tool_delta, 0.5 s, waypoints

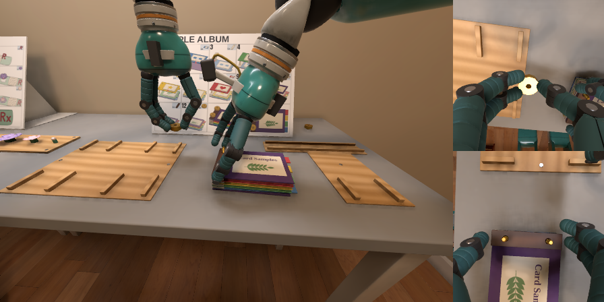R -11 143 238, -43 90 4, 1 -4 100, 88, tips 0 -57 145, 12 45 147, -12 52 147. L -106 105 301, 0 100 0, 100 0 0, 15, tips 0 19 145, 12 -13 146, -12 -14 146. Base. Head -3 30. Camera 189, 0 50 87, 100 0 0

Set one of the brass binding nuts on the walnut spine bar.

R489498464499511500512t500497500i500514500m500507500 L488523498500500500485t500494498i500504499m500506498 B500500500
